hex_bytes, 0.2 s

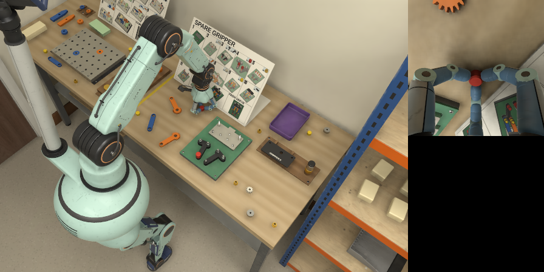R -3 1320 1018, 0 100 0, 65 0 76, 19, tips 0 -18 132, 15 9 133, -15 9 132. Base. Camera 1322, 0 83 55, 100 0 0

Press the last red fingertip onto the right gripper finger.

800800800800800800FDF8008827A974E7A577D8A879B789800800800
